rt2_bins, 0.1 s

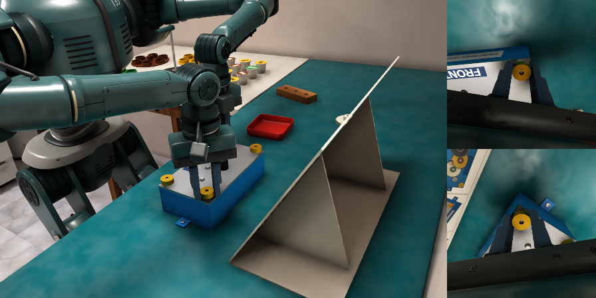R 447 -97 82, -2 0 -100, -68 -73 1, 26. L 350 95 82, 0 -1 -100, 33 94 0, 26. Base. Camera 806 -548 487, -50 72 -49, 84 54 -7

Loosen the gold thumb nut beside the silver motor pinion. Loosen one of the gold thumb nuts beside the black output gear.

0 128 128 128 128 128 172 205 128 128 128 128 128 171 206 128 128 128
